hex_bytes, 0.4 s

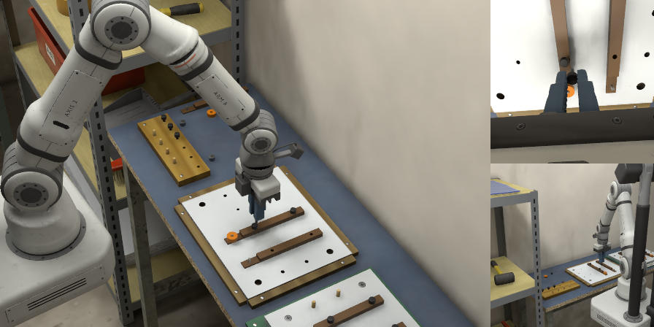R 27 1253 1228, 0 100 1, 48 1 -88, 12. Base. Camera 1344, 0 67 74, 100 0 0

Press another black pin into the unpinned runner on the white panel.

81FA7B886800800800FFF800800800
